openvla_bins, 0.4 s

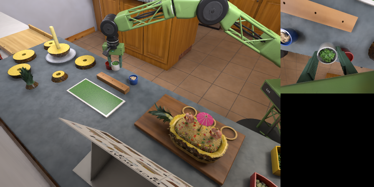R -144 -162 1038, 1 72 69, -99 -10 11, 51. Base. Camera 650, -1 -73 -69

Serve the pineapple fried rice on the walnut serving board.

133 129 123 128 129 129 101 128 128 128
